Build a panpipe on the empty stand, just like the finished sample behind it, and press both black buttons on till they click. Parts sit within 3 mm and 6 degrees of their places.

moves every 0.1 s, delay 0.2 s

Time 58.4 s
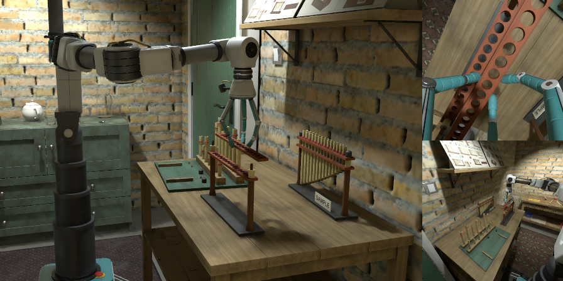C512 R524584606500600500595500532038t500471700i518512699m479512699e439522569

R487501498498500500500
R482502496
R481502496498500500500
R484503497
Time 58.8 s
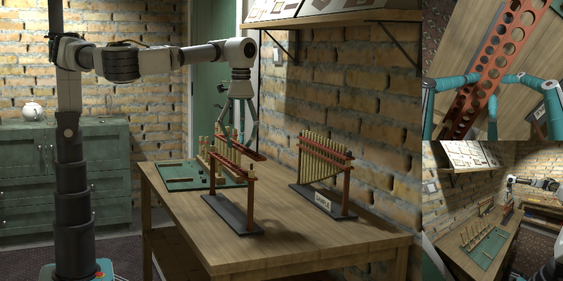C512 R522585605500600499595500532038t500471700i518512699m479512699e439522569

R489504499
R493506499
R496507500
R498508501
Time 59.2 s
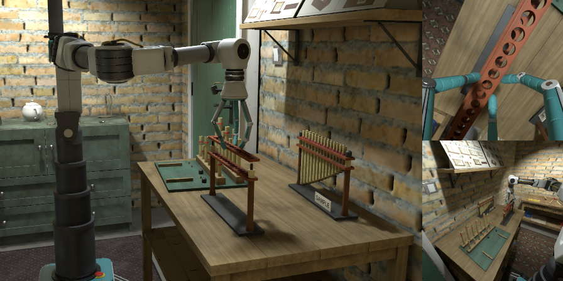C512 R518586604500600498595501532038t500471700i518512699m479512699e435521566

R499509501
R499509501
R498509501i496496499m504498499
R498509501e501497500
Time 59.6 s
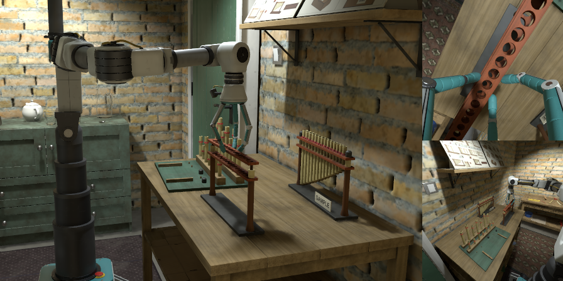C512 R517588604500600498595501532038t500471700i518512699m479512699e434522566

R499508501
R499505500
R499503500
Rm501497500
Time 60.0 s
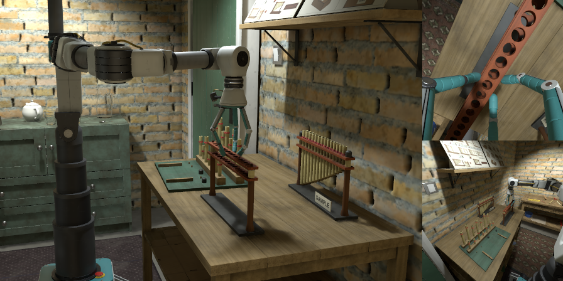C512 R517591604500600498595501532036t500471700i517512699m481512699e434522566

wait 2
Rt500505499i498496499m500497499
Rt500502500i499499500m500499500
Rt500499500i501500500m499500500
Rt500499500i501501500m499501500
Rt500498500i502501500m498501500
Rt500498500i503501500m497501500
Rt500495500i507503500m493503500
Ri509504500m493504500
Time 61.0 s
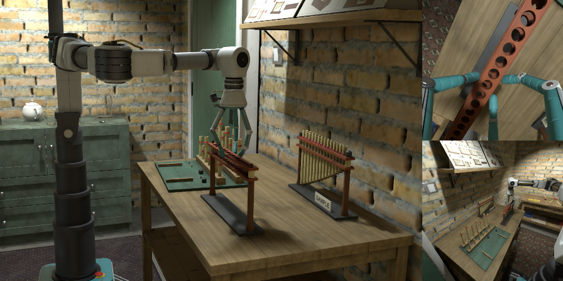C512 R517592604500600498595501532040t500469700i519513699m479513699e434521566

Rt500499500m494503500
Ri504501500
R498499501i502500500
R498491503
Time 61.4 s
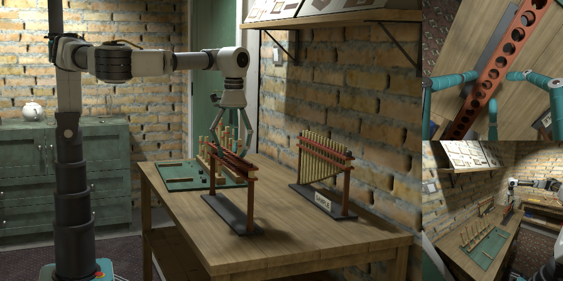C512 R517592604500600498595501532055t500465700i528517699m471517699e434522566

R498482506t500503500i498498500m502499500
R498474514t500509500i493496500m507496500
R497471525t500512500i490494500m510494500
R497476540t500502500i498499500m502499500
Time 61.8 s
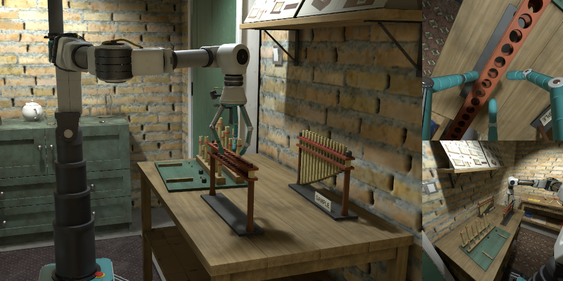C512 R517589605500600498595501532052t500468700i528516699m472517699e434521566

R496484553t500505499i493496499m506496499
R495492562t500503500i498498500m503498500
R495496569t500505499i496497499m504497499
R495498572t500501501i500500501m500500501
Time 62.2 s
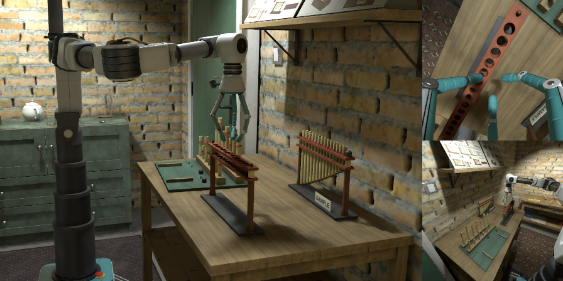C512 R517581618500600498595501532034t500477699i519511699m480512699e439520569

R495499573m500500501e532501532
R494500573501501500500t500499500e531499533
R494500573
R494500573
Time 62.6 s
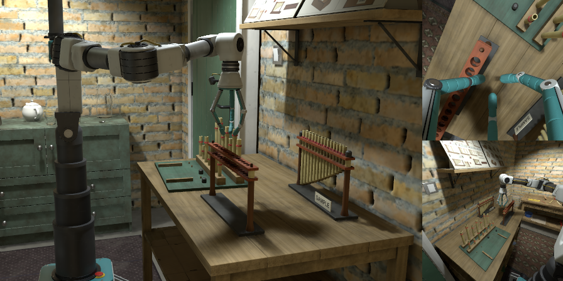C512 R516581640500600497595501532030t500479700i519511700m481511700e449522578

R494499574
R494499574
R494499573501500499500
R494500573e525498548
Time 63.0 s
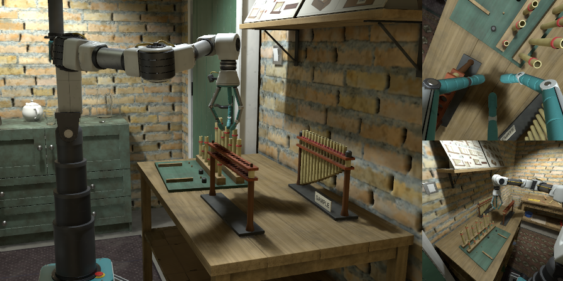C512 R515580664500600498595501532030t500478699i518511700m482511700e460522591

R494500573
R494500573501500499500
R494500573
R494499573501499498500
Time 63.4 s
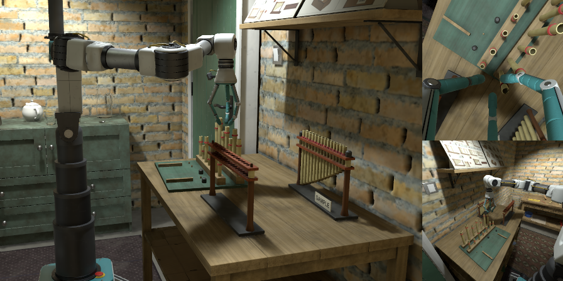C512 R514580688500600498595500531030t500478699i518511700m482511700e469523607

R494499573
R494499573501500498500
R494500573e507495563
R494500573501500498500e504492564
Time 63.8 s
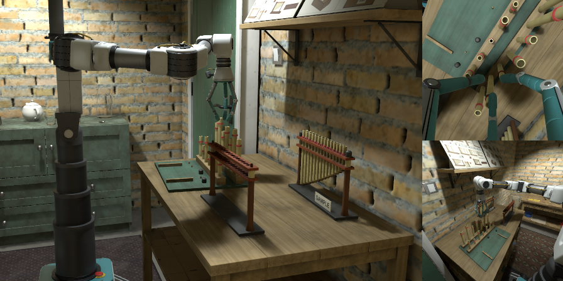C512 R513580712502600499595499532030t500478699i518511700m482511700e475523627

R494500572
R494502568501500500500
R495503561501500501500
R496504547501500502500
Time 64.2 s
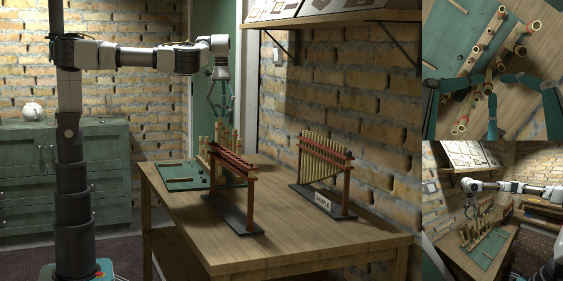C512 R512580735502600499595498532030t500478699i518511700m482511700e477521648

R497503534
R498502519500500501500
hold
R499501503
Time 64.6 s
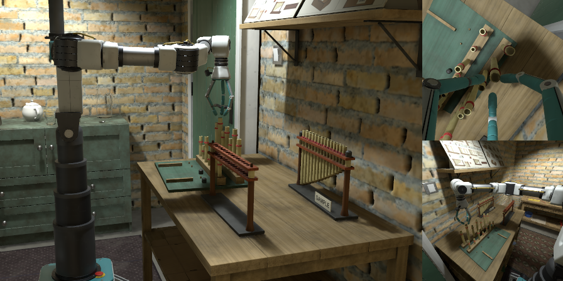C512 R511581750500600500595500532030t500478699i518511700m482511700e475521665

hold
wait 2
R498506500
R498512500
R498517500
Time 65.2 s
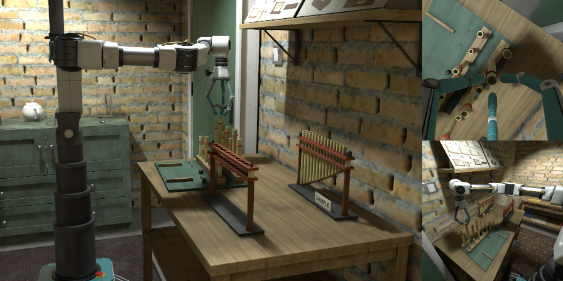C512 R511581751500600499595500532030t500478699i518511700m482511700e474521668

R498518500
R498517501
R498515501
R499510501
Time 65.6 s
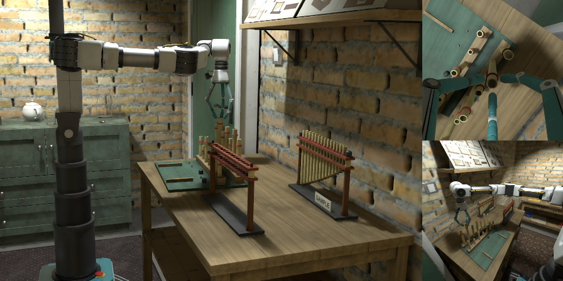C512 R511585751500600499595500532030t500478699i518511700m482511700e474524667

hold
hold
Rt500502500i497498500m503498500
Rt500504500i495497500m505497500
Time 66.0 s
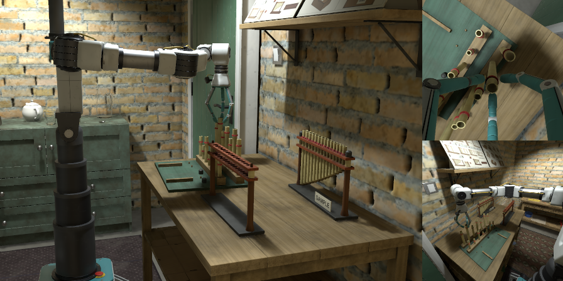C512 R511589751500600499595500532030t500478699i518511700m482511700e474526667

Ri495497500m505497500
Rt500504501i495497500m505497500
Rt500504501i495497500m505497500
Rt500505500i495497500m505497500
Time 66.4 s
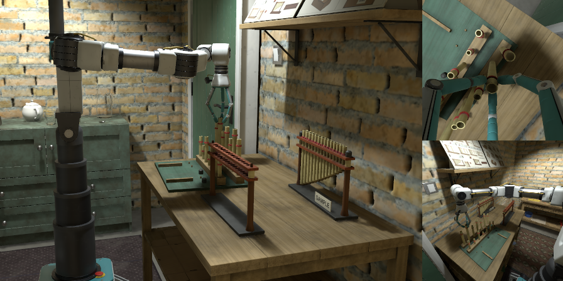C512 R511589751500600500595500532020t500482699i513508700m487508700e474526667

Rt500504498i495497498m505497498
Rt500508496i489494495m511494495
Rt500513495i483490492m516490492
Rm516491493
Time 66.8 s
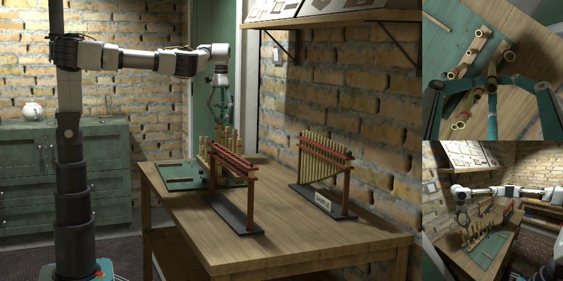C512 R511589751500600500595500532017t500484700i512507701m488507701e474526667

Rt500512496
Ri485490493
hold
hold
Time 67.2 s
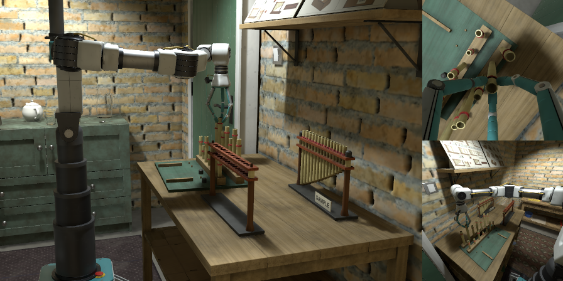C512 R511589751500600500595500532015t500485699i511507700m489506699e474526667

R498491500
R497481500501500499500e502486499
R492469499501500496500e502481489
R485461497502500493500e504478482
R478452495503500490500
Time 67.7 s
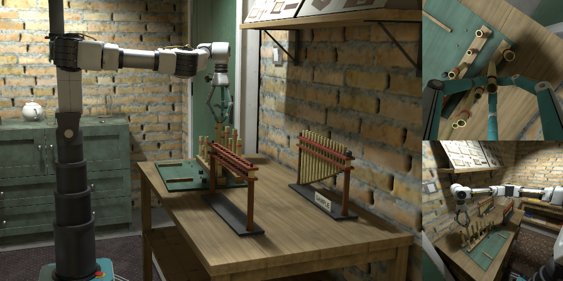C512 R511587751500600500595500532015t500485699i511507699m489506699e474524667

R476443494503500489500
R481436496502500491500
R489433497i486489493m514491494e498451495
R495439492499497499500e496448495
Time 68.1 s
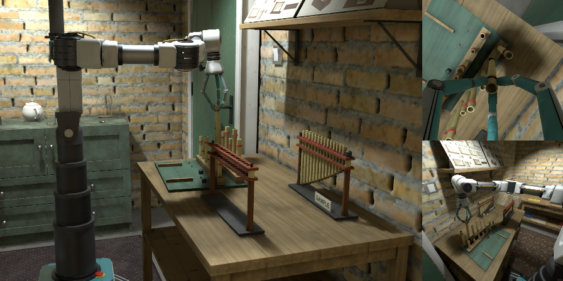C512 R506572750510599503594490532015t500485699i511507699m489506699e476517660

R499445484498493501500e495448489
R501455469497487502500e495457474
R503460455497482503500e495460462
R504467444497478503500e494465451
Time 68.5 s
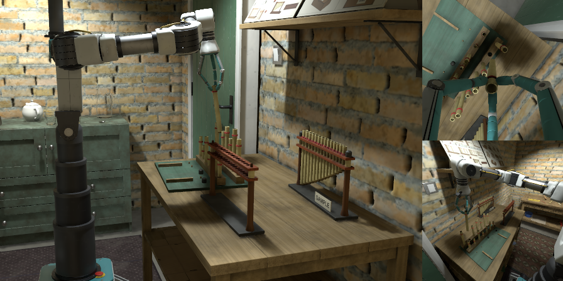C512 R504552748514599503593486534015t500485699i511506699m489506699e475503658

R504473438497476504500e494474448
R504482436496475504500e491477446
R504489436496474505500e491486448
R504494437497474505500e491494449
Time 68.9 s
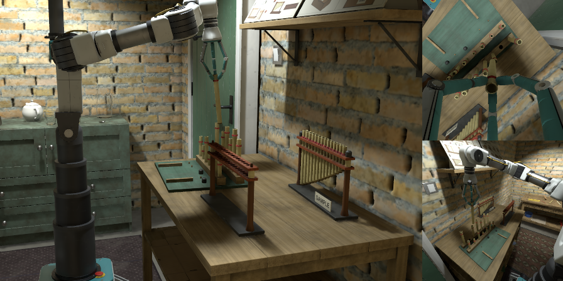C512 R505541734511599503585489552015t500485699i511506699m489506699e474492643

R503497437497474505500e489497449
R504498436497474504500e487495451
R503498436497474504500e486498453
R501498433498473503500e484503450
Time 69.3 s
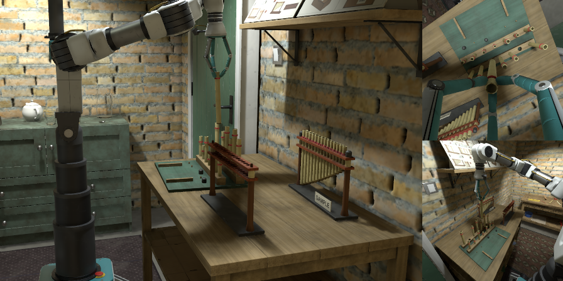C512 R506537710505600502564496577015t500485699i511506699m489506699e471488626

R500498431498472502500i484491494m515491494e479499448
R498498429499472501500e475501445
R496497428499471501500e474505447
R495498428499471501500e473511448
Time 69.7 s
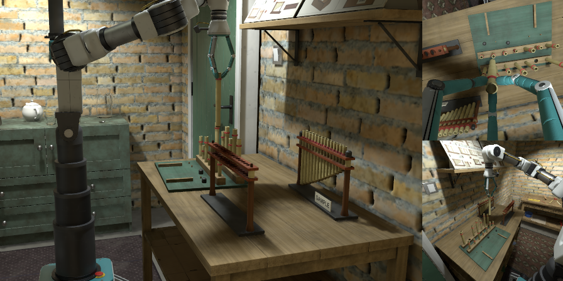C512 R507536688501600501539499592015t500485699i511506699m489506699e465488609

R495498427499471500500
R495498428499472500500
R494499429499472500500
R495505436499475500500
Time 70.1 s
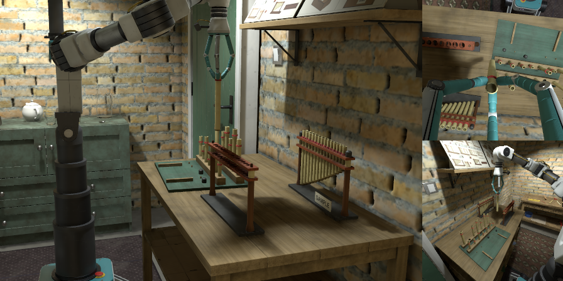C512 R506535667500600501511499599015t500485699i511506699m489506699e456491592

R496510446499478500500
R497514459499484500500
R497513472499489500500
R497510485499493500500
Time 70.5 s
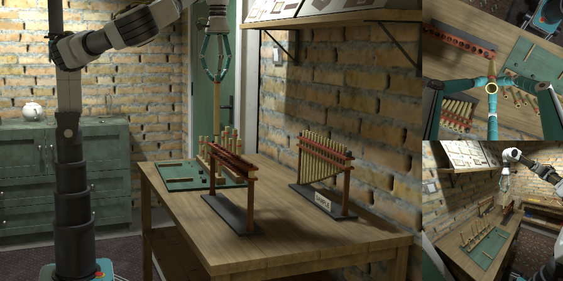C512 R505536642500600501478499598015t500485699i511506699m489506699e447497579

R498505494
hold
R499500501500500500500
hold
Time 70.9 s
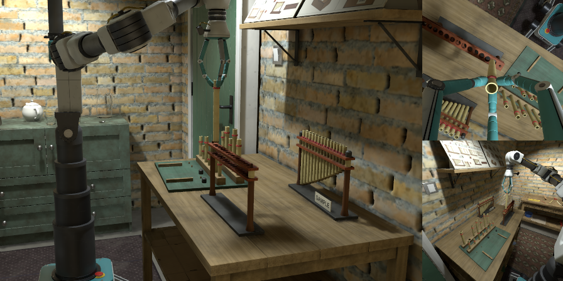C512 R504540635500600500469500595015t500485699i511506699m489506699e444500574

hold
R498501502i485489493
R497503503
R497504505
R497505505
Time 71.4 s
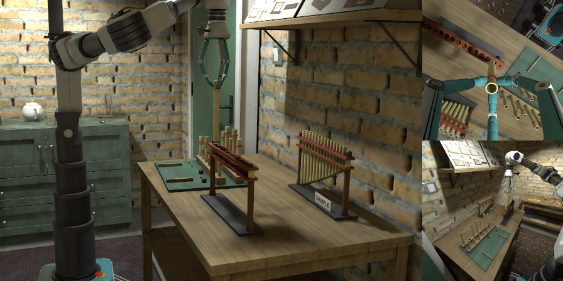C512 R505540635500600500468500595015t500485699i511506699m489506699e444501575

R497506505
R498506504e497498498
R498507502
R498507501
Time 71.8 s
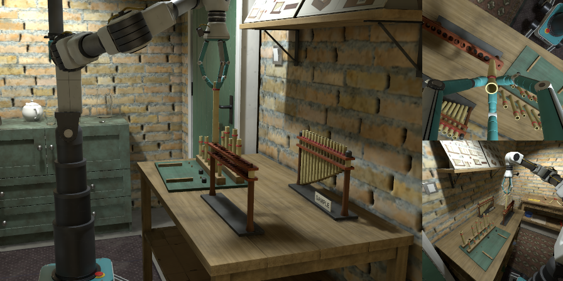C512 R504541636500600500468500595015t500485699i512506699m489506699e444501575

R498506501
Ri484491493
hold
hold
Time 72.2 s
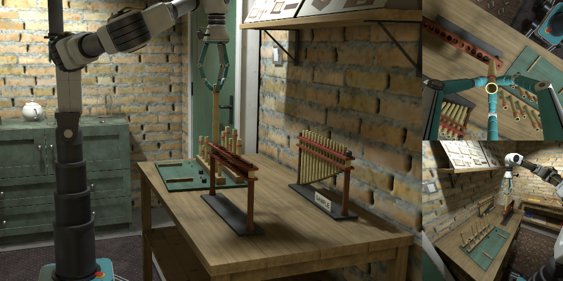C512 R504543636500600500468500595015t500485699i512506699m489506699e443501574

hold
R498508501
R498516501
R498525501
R499529501
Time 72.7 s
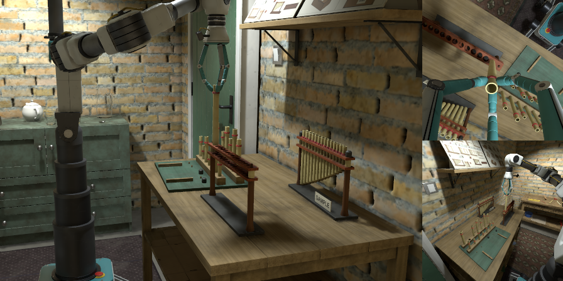C512 R504544637500600500468500595015t500485699i511506699m489506699e443501574

R499532501
R499535501
R498542501
R498549501501500499500
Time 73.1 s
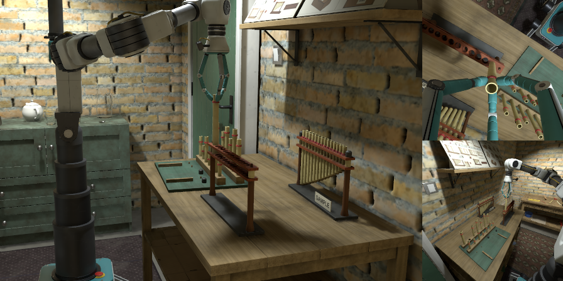C512 R504553637500600500468500595015t500485699i511506699m489506699e442504573

R498555500i485490494m516492493
R498557500e494514494
R498555501
R498549501
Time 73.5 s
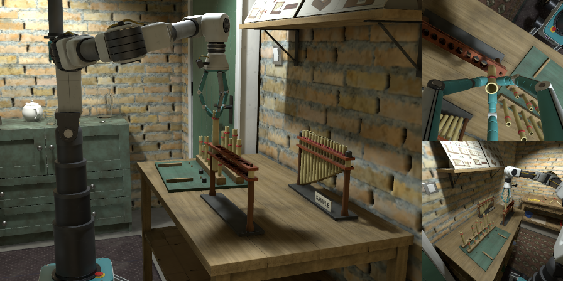C512 R504568637500600501468499595015t500485699i511506699m489506699e441509571

R498538501
R498526501t500509497i488493495m511493495
R499515501t500503499i496497499m504498499
Rt500499500i501500500m499500500
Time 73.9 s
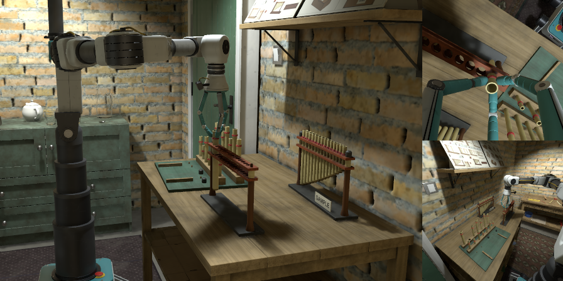C512 R504584637500600501468499595015t500485699i512506699m490507699e440513570

Rt500499500i501501500m499501500
Rt500498500i501501500m499501500
Rt500498500i502501500m498501500
Rt500496500i503501500m497502500
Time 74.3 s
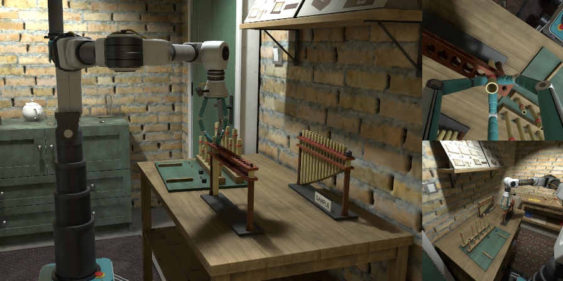C512 R504588637500600501468499595018t500483699i513507700m488507699e440514570

Rt500498500i504502500m496502500
Rm496502500
hold
hold
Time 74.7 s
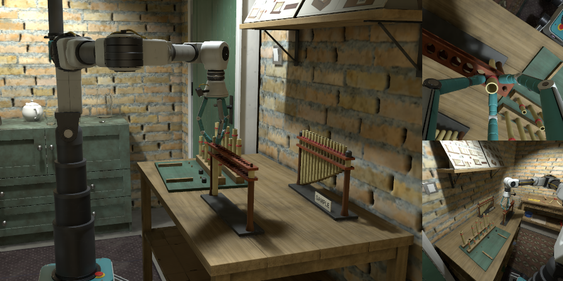C512 R504588637500600501468499595026t500479699i517509700m484510700e440515570

Ri500501500
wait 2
R498492501
R499484502t500499501i501500500m499500500
R500473507
R502468514
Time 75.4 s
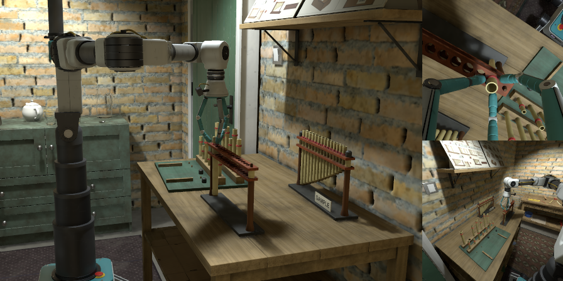C512 R504587637500600501468499595029t500479699i518510700m482511700e440514570

R506470524
R509477534e524486523
R513488545
R515499554
